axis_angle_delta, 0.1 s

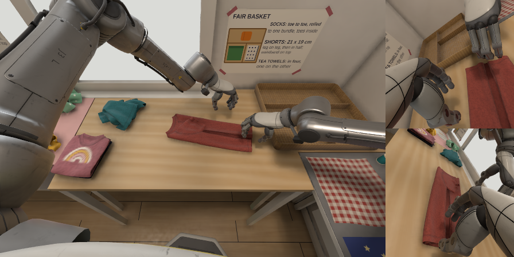R 561 -171 923, 3 7 -100, 36 93 7, 45, tips 14 20 134, 25 82 136, 6 82 135, -11 82 131. L 686 -42 952, 1 -3 -100, -33 94 -3, 46, tips 14 -20 134, 25 -82 135, 6 -82 135, -11 -82 132. Base. Head 9 52. Camera 132 10 1485, 61 9 -79, 15 -99 0

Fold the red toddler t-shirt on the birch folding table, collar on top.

right position: -0.1 0.4 -0.5; rotation: 0.00 0.10 0.99 5.5; gripper: 4.6; thumb: 0.0 -0.1 0.0; index: 0.0 0.0 0.0; middle: 0.0 0.0 0.0
left position: -0.6 -3.8 -0.9; rotation: 0.09 0.02 -1.00 6.0; gripper: 4.6; thumb: 0.0 0.0 0.0; index: 0.0 0.0 0.0; middle: 0.0 0.0 0.0; ring: 0.0 0.0 0.0
base: 0.0 0.0 0.0
